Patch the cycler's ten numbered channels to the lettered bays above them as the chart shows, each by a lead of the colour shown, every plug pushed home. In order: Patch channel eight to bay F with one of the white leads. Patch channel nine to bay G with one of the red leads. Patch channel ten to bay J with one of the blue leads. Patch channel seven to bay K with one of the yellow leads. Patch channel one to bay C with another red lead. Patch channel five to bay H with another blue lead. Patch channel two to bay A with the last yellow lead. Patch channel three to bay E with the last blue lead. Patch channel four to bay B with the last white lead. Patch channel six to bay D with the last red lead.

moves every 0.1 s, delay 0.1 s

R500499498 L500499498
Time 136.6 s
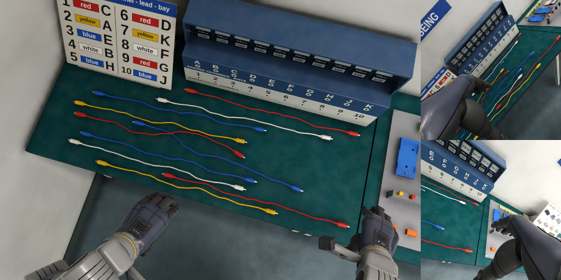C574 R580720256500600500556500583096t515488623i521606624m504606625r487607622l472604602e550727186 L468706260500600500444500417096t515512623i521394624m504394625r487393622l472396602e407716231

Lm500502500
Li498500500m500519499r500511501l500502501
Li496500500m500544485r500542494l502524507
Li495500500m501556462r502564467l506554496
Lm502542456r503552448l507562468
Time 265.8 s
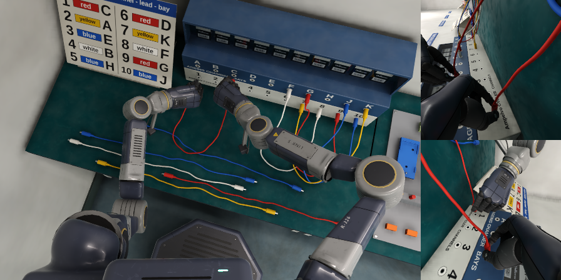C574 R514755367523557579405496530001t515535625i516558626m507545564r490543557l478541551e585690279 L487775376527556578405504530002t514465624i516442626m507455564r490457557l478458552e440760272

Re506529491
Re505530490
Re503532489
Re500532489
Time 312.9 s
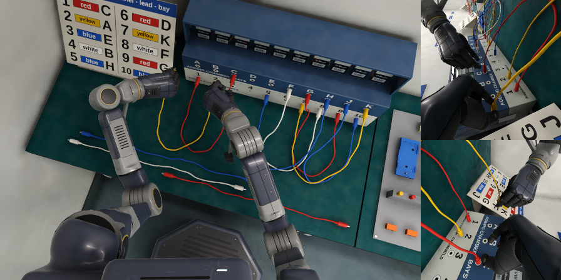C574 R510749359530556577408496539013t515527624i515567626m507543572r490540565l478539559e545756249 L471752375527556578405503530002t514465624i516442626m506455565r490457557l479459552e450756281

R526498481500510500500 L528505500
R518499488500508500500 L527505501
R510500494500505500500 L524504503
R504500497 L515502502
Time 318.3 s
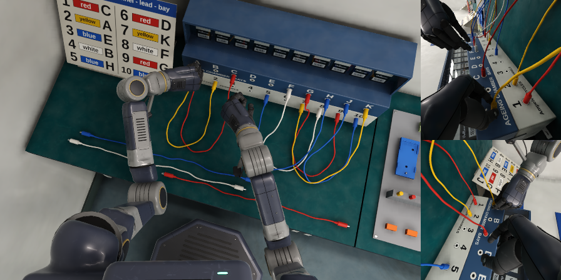C574 R522748350543556571416496554013t515527624i515566626m506543574r490540566l478539559e544759240 L488755380528557577405504531000t516462623i516441627m506455563r489457556l478458551e453754283

L500497497t500502500i500498500
L499495494t501502500i500497500
R500499498500501500500 L498492490500499500500t501503500i500496500
R500499499500503500500 L496487484501496500500t500508500i499492499m500501505r500502504l501502503
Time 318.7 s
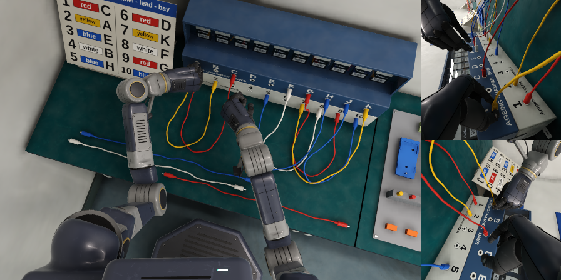C574 R522748350543556571416496554013t515527624i515566626m506543574r490540566l478539559e544759240 L487754379527557578405504531003t516465624i516439627m506455563r489457556l478458551e453755282

R499500499500506500500 L494483480501493500500t499506501i499494499m500501504r500501503l500501503
R499500494500510499500 L489485480501488500500i499497499m500501508r500502507l501502505
R499501488500513499500 L482491482501485500500t499502500m500500505r500500504l500501503
R499501483500514500500 L475497482501483500500i500501500
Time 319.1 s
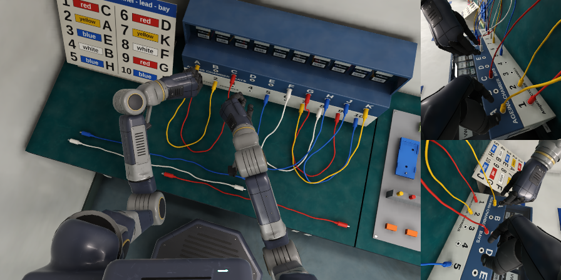C574 R522748349549556567421497561013t515527624i515566626m506543574r490540566l478539559e543759240 L484748372518556581402503520013t515472624i515432626m506456567r490458560l478459554e452758275

R499502481500515500500 L471500482500482500500m500500502r500500502l500500502
R499503480500515500500 L469502483500482500500m500500502r500500502
R500502479500515500500 L469504484500483500500m500500502
R500503479500515500500 L468505484500483500500m500500502r500500502l500500502
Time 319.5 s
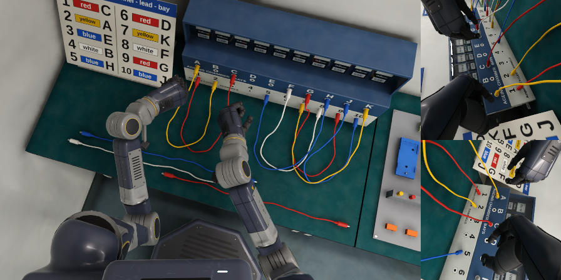C574 R522749341563556554436497577013t515527624i515566626m506543574r490540566l478539559e541760237 L470748365496556583400504493013t515473624i515433626m507457572r490459563l478460557e448761261

R500505479500515500500 L468506484500482500500m500500502
R500506479500515499500 L468506484500482500500
R501505480500515499500 L468506484500482500500r500501501l501501501
R501506481500516500500 L468507485501482501500
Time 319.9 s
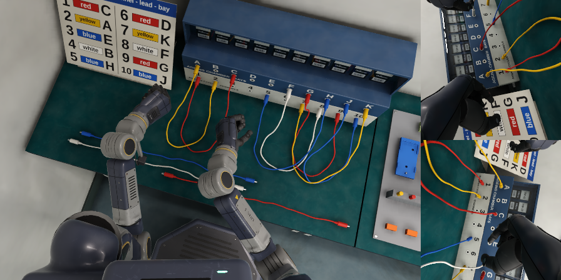C574 R523751331573556539455496589013t515527624i515566626m506543574r490540566l478539559e539760236 L455751359475556579406504467013t515473624i515433626m507457574r490459565l478460559e442762248

R501507481500516500500 L469508486500482501500
R501507480500515500500 L469508486500482500500
R501507481500515500500 L468508487500482500500
R502508481499515500500 L468508487500483501500
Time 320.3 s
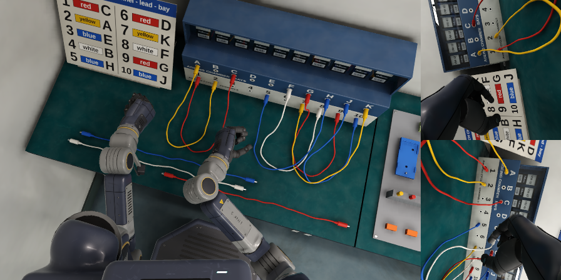C574 R523754322580556521477496597013t515527624i515566626m506543574r490540566l478539559e537760237 L440754353454556569418504443013t515473624i515433626m507457574r490460566l479461560e437761237

R502509481499515500500 L468508487500483501500
R502510481500515500500 L468510487500482500500
R502511481500515501500 L467511487500482499500
R504514481500515502500 L464513487499482499500
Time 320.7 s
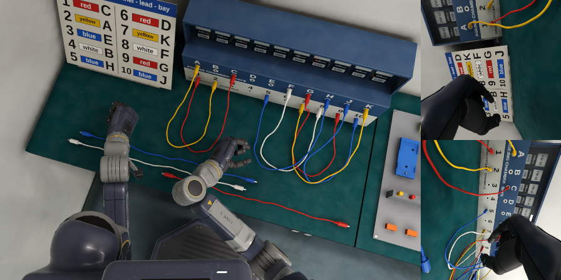C574 R523759313583556502500496600013t515527624i515566626m506543574r490540566l478539559e534759239 L425758347438556555436504423013t515473624i515433626m507457574r490460566l479461560e435759230

R504516481500515502500 L463516488499483498500
R504519482500513503500 L463519490498485497500
R504521483500511505500 L464521492498487496500
R505521486501508505500 L471520494498490496500
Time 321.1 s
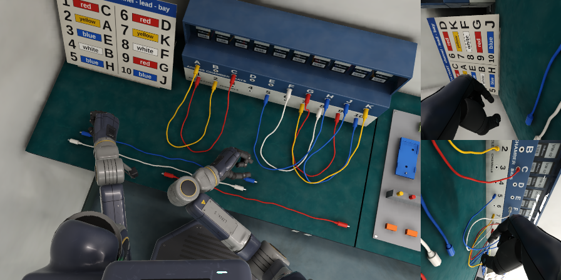C574 R525766305579559485522496598013t515527624i515566626m506543574r490540566l478539559e533759238 L408766342428559536457504410013t515473624i515433626m507457574r490460566l479461560e437759228

R504518490501505505500 L478517496499494496500
R503510495 L488510498499497497500
R501503498
hold
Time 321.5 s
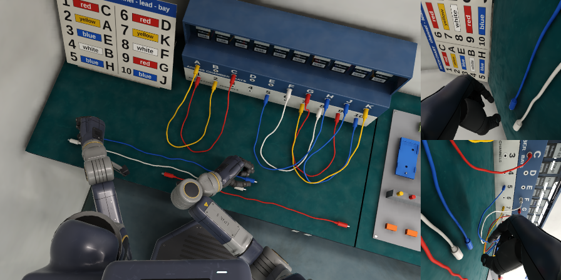C574 R526774300574564479530497595013t515527624i515566626m506543574r490540566l478539559e535760235 L398774341428564527467504406013t515473624i515433626m507457574r490460566l479461560e439759230

hold
hold
hold
R501508500 L500507499501499501500
R501516501501499500500 L500516499501498501500
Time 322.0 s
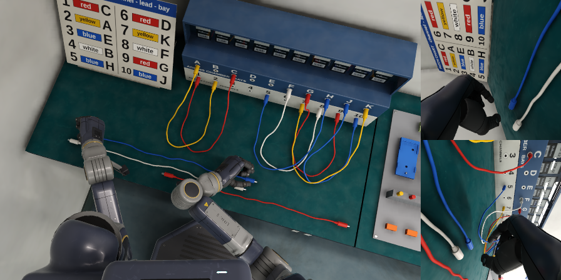C574 R526774300574564479530497595013t515527624i515566626m506543574r490540566l478539559e535760235 L398774341428564527468504405013t515473624i515433626m507457574r490460566l479461560e439759230

R501518500 L500518499
R501517499 L501516500500499500500
R501514499 L501514499
R501511499 L501511499
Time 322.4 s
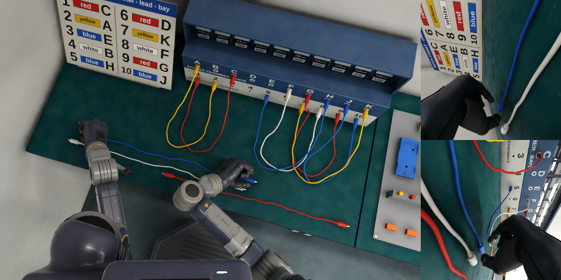C574 R526782301574564480529496596013t515527624i515566626m506543574r490540566l478539559e536761233 L398782341427564525470504405013t515473624i515433626m507457574r490460566l479461560e439759228

R500506499
L500501499
hold
Rt501500500
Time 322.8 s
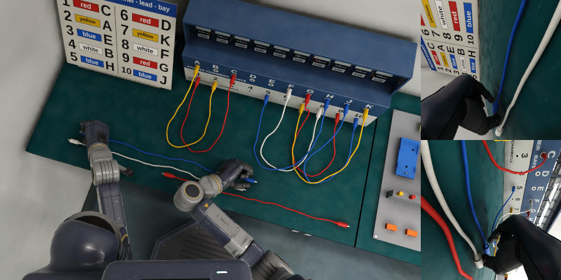C574 R526784301574564480529496596012t515527624i515566626m506543574r490540566l478539559e536761232 L398784341427564525470504405013t515473624i515433626m507457574r490460566l479461560e439759228

hold
hold
hold
hold
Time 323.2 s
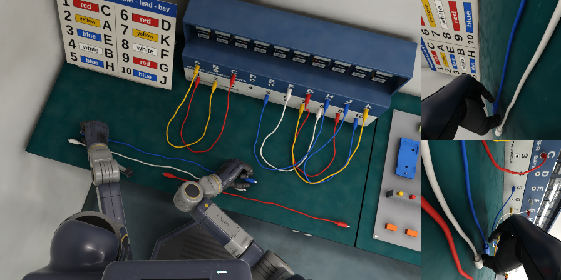C574 R526784301574564480529496596012t515527624i515566626m506543574r490540566l478539559e536761232 L398784341427564525470504405013t515473624i515433626m507457574r490460566l479461560e439759228

hold
hold
R500502499498500495500t500505500i501494500 L501502499502500505500t500496501i500506500
R499504498497500490500 L501504499503500510500
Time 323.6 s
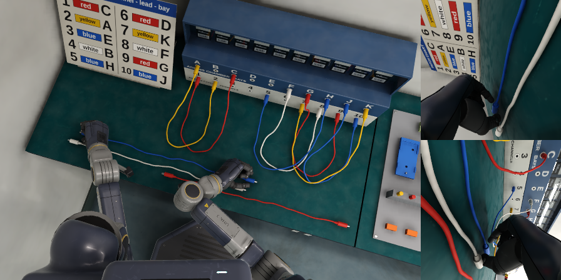C574 R526784301575563480529496596012t515527624i515566626m506543574r490540566l478539559e536761232 L398784341427563526470504405013t515473624i515433626m507457574r490460566l479461560e439759228

R499504498498500492500t500505500i500493500 L502504499502500508500t500496500i500507499
R500503498t501504500i500493500 Lt501494500i501507500
Rt501504500i500493499 Lt502493500i501506500
R501502497i501491499 L500501499i501506500
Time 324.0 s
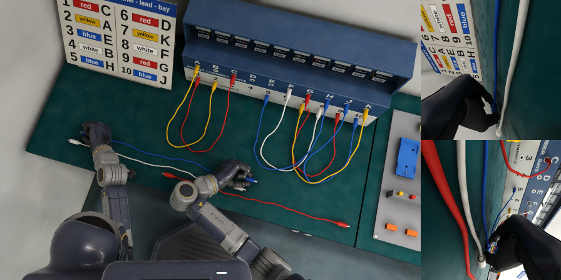C574 R526785301580556478529496596003t514533624i515560627m506543574r490540566l478539559e534760234 L398785341421555527470504405005t514468625i515440626m507457574r490460566l479461560e439758226

Rt501500500 Lt501498499i501509499
Rt502504499i502490497m500500499 Lt501494498i501508498
R501502498t502508497i502486495m501500497r500500497l501500498 Lt502490497i502511496m500500498r500500498l500499498
Rt502512496i503485494 Lt503485495i503513494m500500497r500500497l501500497
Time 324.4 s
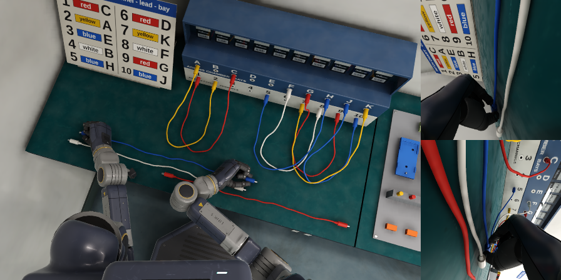C574 R526785301580556478529496596002t514534624i516558627m506543574r490540566l478539559e535760234 L398785341421555528469504405002t514467625i516444627m507457574r490460566l479461560e439758226

Rm500500497r500500497l501500497 Li502511495m500500497
Ri503485495m500500497r500500497 Lm500500497r500500497l501499497
Rm500500497r500500497l501500498 Lt502488496m500500497r500500497l501500497
Rt502512496i503482494m500500497r500500497l500500498 Lt502486496i503516494m500500497
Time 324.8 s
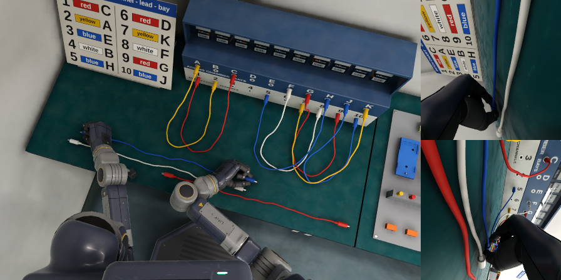C574 R526785301580556478529496596000t514536624i516558626m506543570r490540562l479539556e535760234 L398785341421555528469504405000t514465624i516443626m507456570r490460562l479460556e439758226

Rt502514496i503480493m500500497r500500497l500500498 Lt502485495i503518493m500500497r500500497l500500498
Ri503480492m500500497l500500498 Lt502484495m500500497l500500498e508500502
Rt502515495m500500497r500501497l500501498 L500502498m500500497r500499497e513501503
Rm500500497l500501498 Lm500500497l500499498e513501503
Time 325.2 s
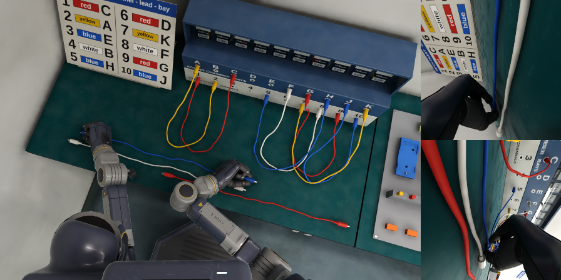C574 R526785301580556478529496596000t514535624i516558626m506543566r490540559l479540554e535760234 L398785341421555528469504405000t514465624i516443626m507456567r490460559l479461553e441758226

Le511500503
Lm500499498r500499498e511500503
Rm500501499r499501499l500501499 Le511500504
Lm500499498r500499499l500499499e511500504
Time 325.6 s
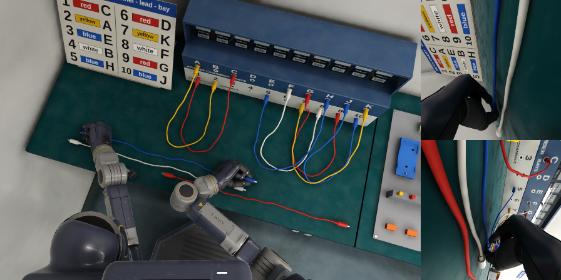C574 R526785301580556478529496596000t514536624i516558626m507544564r490541557l479541552e535760234 L398785341421555528469504405001t514465624i516443626m507456564r490459557l479460552e446758227

R500499498 L500499498
R499492497499498501500m500501499r500502499 L501492498499502499500
R498482497500495501500t502513496i503483494 L501482496500505500500t502486496i503516494r499499499l500499500
R497473495501491500500t502509497i502488496 L501472493500508500500t502490497i502512496e499498493
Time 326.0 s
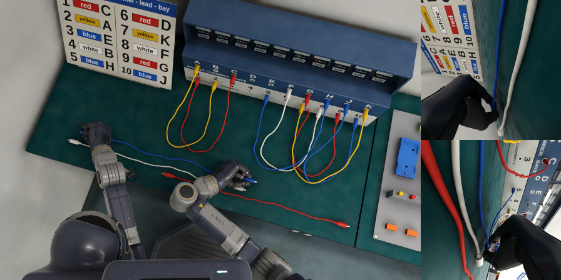C574 R525782300580556480527497596001t514535624i516557626m507545563r490542556l478542551e535760234 L398783341422556529467504406001t514465624i516443626m507455562r490458556l478459551e448758228

R496471491500488500500t502506498i502490497 L500470489500512500500t502493498i502509497m500500501
R496474488500484500500t501507498m500500501r500500501 L498473487500516500500r500500501l501500501
R496477487500482500500t501508498i501491497 L498477487500518500500t501492498
R497479488500482500500 L500478488500518500500i501509497
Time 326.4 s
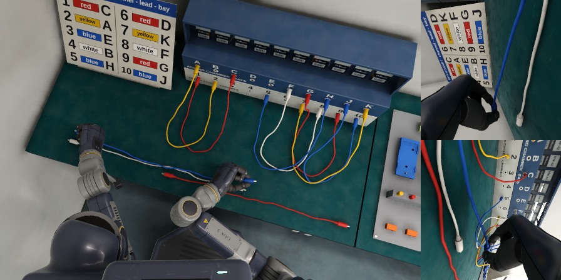C574 R523771297583556497506496600002t515534624i516557626m507545563r490543556l478542551e538762228 L398771337429556544449503414002t515466625i517443626m507455563r490458556l478458551e446757223

R499479491500482499500m500499501 L502477490500518500500l500501500
R500477494500482499500 L505476493500519500500t501489497i501510497
R501476497500482500500 L509475495501519500500t501488496i501512496
R502475500500482500500l501500501 L513474497501518500500t501486496i502514495r500499499l500500499
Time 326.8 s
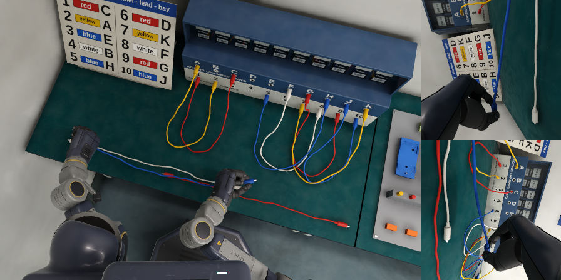C574 R522761295580556520478497598002t515534624i516557626m507544564r490543557l478542551e543762218 L400761334444555562427503431002t515466625i516443626m507455563r490458557l478459552e442757222

R504475505500482500500 L519476499500518499500t502485495i503516494
R506478512500482500500 L528481500500518499500t502484494i503517493m500500499
R508482519501483500500t501510497i502491497 L537487502500518500500t502483494i503518493
R509486525501483500500t501511497i502489497 L544492503499518500500t502485495i502516494
